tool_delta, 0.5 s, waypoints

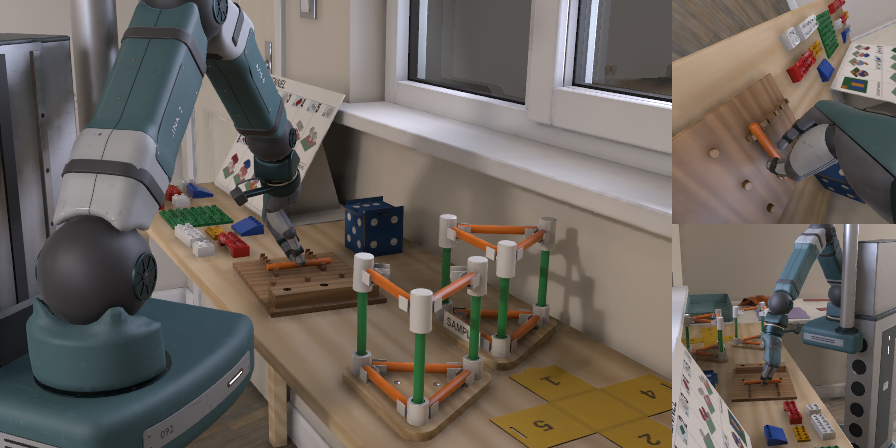R -65 463 1404, 41 91 -11, -33 25 91, 8, tips 16 30 124, 15 63 126, 6 44 74. Base. Camera 1248, 0 28 96, 100 0 0

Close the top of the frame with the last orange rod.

R500500506500500500492t499507500i501492500m500500501 B500500500
